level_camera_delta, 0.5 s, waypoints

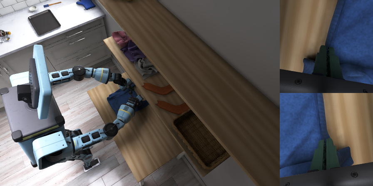R -23 1410 741, 23 82 52, 73 -50 47, 3. L -85 1412 858, 56 83 0, -74 50 -46, 3. Base. Camera 2236, -1 87 50, 100 1 0

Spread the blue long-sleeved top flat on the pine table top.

R501502501500500500497 L500500500500500500499 B500500500
